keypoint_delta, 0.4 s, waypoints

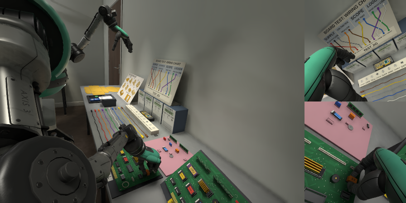R 22 451 454, 0 100 -2, 90 1 44, 3, tips 15 34 124, 16 58 125, 6 45 63, -10 43 56, -22 42 51. L -191 -20 931, 0 100 0, -82 0 -57, 96, tips 15 12 123, 21 -106 124, 4 -106 125, -13 -107 122, -28 -104 102. Base. Camera 478, 3 31 95, 100 -9 0

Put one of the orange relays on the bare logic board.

R501487501493500497506500503t500495500i499505500m500499504r500497504l500499503 L500500500 B500500500
